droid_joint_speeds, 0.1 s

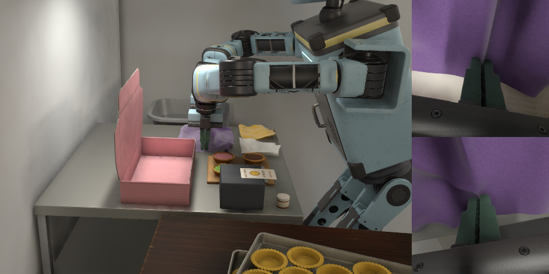R joints 107 42 -98 107 81 -79 -22, 468 -186 13, 1 0 -100, 100 -2 1, 2. L joints 114 12 -107 93 89 -73 -11, 467 12 13, 0 0 -100, -100 2 0, 2. Torso joints 434. Base. Camera 460 1451 580, 0 -94 -35, -100 -1 3

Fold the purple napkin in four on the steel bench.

[0.28, 0.01, -0.14, 0.10, 0.15, -0.02, 0.06, 1.00, 0.21, -0.02, -0.04, 0.05, 0.18, -0.03, 0.02, 1.00, -0.008, 0.000, 0.000, 0.00]
